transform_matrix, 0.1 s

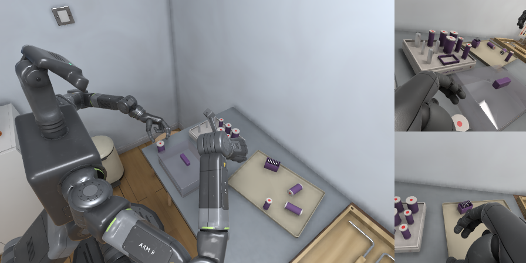R 499 -260 221, 12 41 -90, 93 -36 -4, 37, tips 15 21 124, 24 73 125, 6 74 125, -10 40 66, -21 39 60. L 381 58 92, -23 -78 -58, -96 29 0, 49, tips 15 -15 124, 24 -79 126, 7 -78 125, -10 -40 66, -21 -39 59. Base. Camera 118 -588 823, 42 56 -71, 80 -59 0
right matrix: 0.341 0.933 0.116 0.499 0.837 -0.357 0.414 -0.260 0.428 -0.043 -0.903 0.221; gripper: 0.037; thumb: 0.015 0.021 0.124; index: 0.024 0.073 0.125; middle: 0.006 0.074 0.125; ring: -0.010 0.040 0.066; little: -0.021 0.039 0.060
left matrix: -0.168 -0.958 -0.232 0.381 -0.555 0.287 -0.781 0.058 0.815 -0.002 -0.580 0.092; gripper: 0.049; thumb: 0.015 -0.015 0.124; index: 0.024 -0.079 0.126; middle: 0.007 -0.078 0.125; ring: -0.010 -0.040 0.066; little: -0.021 -0.039 0.059
base: 0.000 0.000 0.000

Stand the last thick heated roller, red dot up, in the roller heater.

right matrix: 0.341 0.933 0.117 0.499 0.837 -0.357 0.414 -0.260 0.428 -0.043 -0.903 0.221; index: 0.024 0.072 0.125; middle: 0.006 0.073 0.125
left matrix: -0.179 -0.951 -0.252 0.378 -0.547 0.309 -0.778 0.060 0.818 -0.002 -0.575 0.090; gripper: 0.048
